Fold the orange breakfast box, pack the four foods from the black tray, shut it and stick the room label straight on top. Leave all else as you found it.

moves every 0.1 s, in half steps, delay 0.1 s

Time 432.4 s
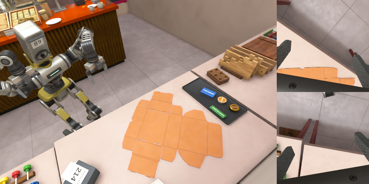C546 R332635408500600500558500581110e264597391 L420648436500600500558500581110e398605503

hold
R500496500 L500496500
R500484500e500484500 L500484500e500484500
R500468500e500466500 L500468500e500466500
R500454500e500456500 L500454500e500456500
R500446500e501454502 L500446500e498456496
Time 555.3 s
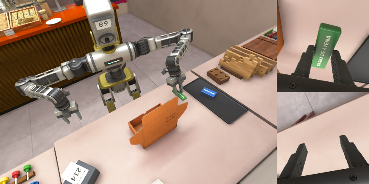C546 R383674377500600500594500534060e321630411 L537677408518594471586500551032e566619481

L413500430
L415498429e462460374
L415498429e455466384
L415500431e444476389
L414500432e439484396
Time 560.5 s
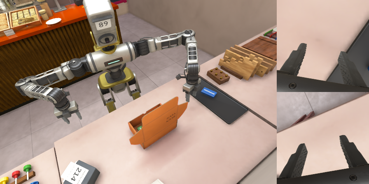C546 R383674377500600500594500534060e321630411 L565686410506599491576501565059e566625488

L595506553506494504500
L594506551508496503500
L589506549506496504500
L584504547506494504503
L572504542505496502500
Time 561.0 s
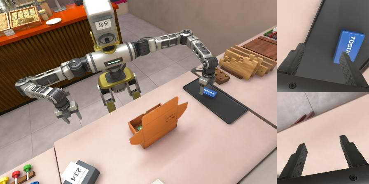C546 R383674377500600500594500534060e321630411 L591687425501600498572501569067e566627494

L556504531505498502500e497492495
L533502518503498501500
hold
hold
hold
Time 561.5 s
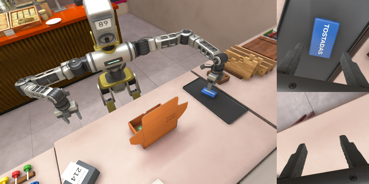C546 R383674377500600500594500534060e321629411 L599688430500600500571500570067e566626493

L498524501
L497548503500498500500
L495556504
L496550502500500500497
L498540501500500500496
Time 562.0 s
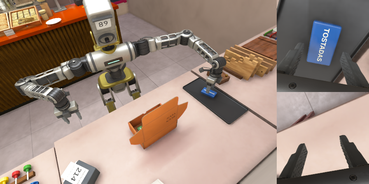C546 R383674377500600500594500534060e321629411 L598698430500600500571500571064e566628493

L500530500
L502516499
hold
L500500500
L498500501500500500497
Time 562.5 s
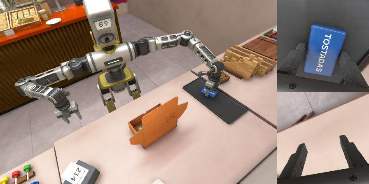C546 R383674377500600500594500534060e320629411 L599702430500600500571500571063e566628492

hold
L500500500500500500497
hold
L500500500500500500497
hold
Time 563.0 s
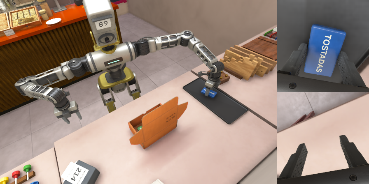C546 R383674377500600500594500534060e321629411 L598702430500600500571500571054e566628492

L500500500500500500497
hold
hold
L500500500500500500496
L500500500500500500509
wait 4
L499472498
L491448495
L465444481500502500500
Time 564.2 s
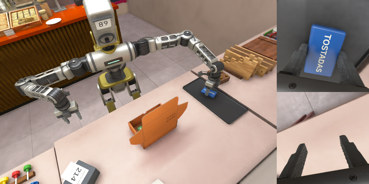C546 R383674377500600500594500534060e321629411 L598699430500600500571500571054e566628493

L435458464500506500500
L418470452500508500500
L411480451500506500500
L409484450500506500500e501482469
L409486450501508502500
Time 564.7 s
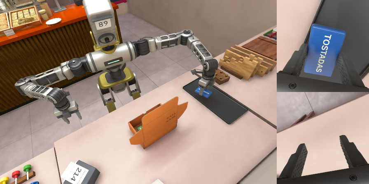C546 R383674377500600500594500534060e321630411 L579690420501600500574500567054e566625489

L410484449501508502500
L409486450501506502500
L408486448498506501500
L410484449498508501500e493476437
L410484449500508500500e490472434
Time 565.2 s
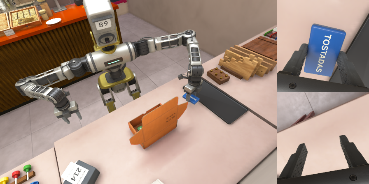C546 R383674377500600500594500534060e321630411 L555686406500600500578500562054e566620475

L410484449500506500500e485474430
L409486450500506500500
L409486450498508501500
L410484449498508501500
L410484449501506502500
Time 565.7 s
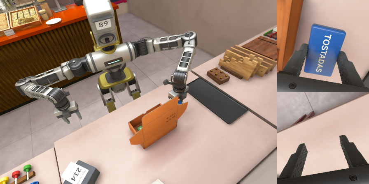C546 R383674377500600500594500534060e321630411 L531682392501600500582500557054e560614455

L410486449501506502500e458480423
L414486452498506501500e454480429
L425486457498506501500
L438488467500506500500
L464494479
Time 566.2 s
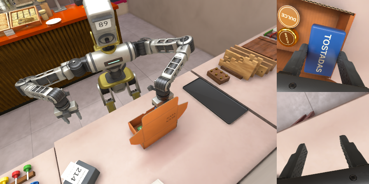C546 R383674377500600500594500534060e321630411 L508678380500600500585500552054e548610437

hold
hold
hold
hold
hold
L500504500
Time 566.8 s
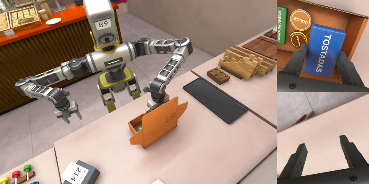C546 R383674377500600500594500534060e321630411 L505677378500600500586500551054e547610436

L500510500
L501522502
L503536501
L502560499
L500580500
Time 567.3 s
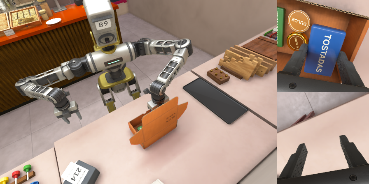C546 R383674377500600500594500534060e321630411 L506683378500600500586500551054e548614434

L500578500
L500566500e495522489
L500550500e497518493
L500536500500500500510e497516495
L500518500500500500507
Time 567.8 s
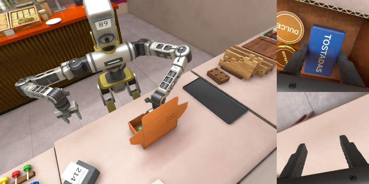C546 R383674377500600500594500534060e321630411 L506701378500600500586500551054e547621432

L500506500
hold
hold
hold
L500462500
L500422500
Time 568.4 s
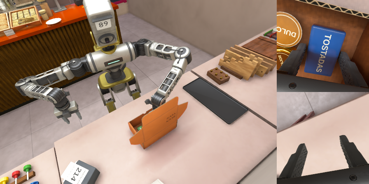C546 R383674377500600500594500534060e321630411 L506702379500600501586499551061e547620432

L505400506500496504500
L513404514502490510500
L527428525505482515500
L536456534506474522500
L540476539507470525500
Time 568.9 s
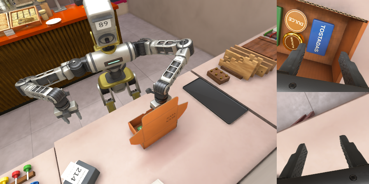C546 R383674377500600500594500534060e321630411 L511679383489599502578507562061e554614443

L540482539507472525500e537508567
L540486539506472523500e533510566
R505500496500500500497 L540486539506470523500e530512570
R528502479501498497497e517504466 L542486538507470525500
R555504457502496495500e535508438 L541486536507472525500
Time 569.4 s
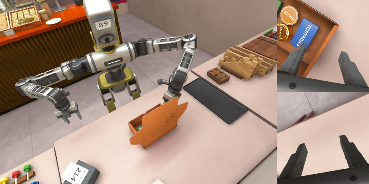C546 R384674376500600500594500534057e322630408 L520675393468595502558518579061e563617461

R575504443501496493500e552512421 L540486534507472525500
R586504443501496493497 L541486536507472525500
R593504448501494493500 L541484536506470523500
R595506454502494495497 L541484536506470523500
R599506461503494497500 L543484535507472525500
